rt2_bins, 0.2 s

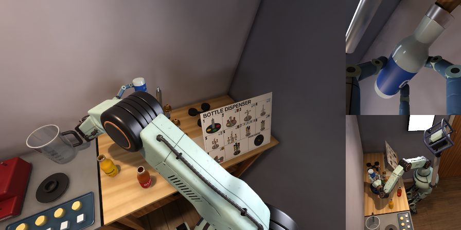R 579 123 304, 41 -90 12, 90 39 -19, 63, tips 0 -37 147, 35 23 148, -32 22 148. Base. Camera 46 179 712, 63 -26 -73, -39 -92 0

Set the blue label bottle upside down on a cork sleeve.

0 126 128 127 128 128 128 169 128 128 128 128 128 128 128 128 128 128 128 128
